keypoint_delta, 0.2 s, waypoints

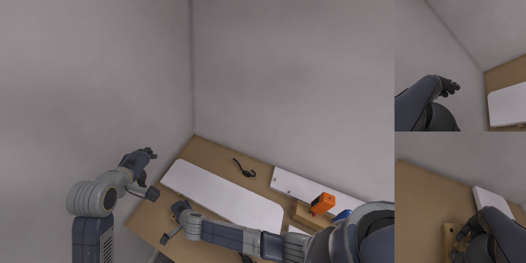R -81 810 253, 0 100 0, -53 0 85, 7, tips 15 31 124, 15 62 126, 6 44 74, -10 40 66, -21 39 59. L -162 493 296, 4 97 26, -14 26 -96, 96, tips 15 12 123, 21 -106 124, 4 -106 125, -13 -107 122, -28 -104 102. Base. Camera 1708, 0 71 70, 100 0 0

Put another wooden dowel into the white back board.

R499500500500500505505500496t500504500i500495500m500500500r500500500l500500500 L500500500 B500500500
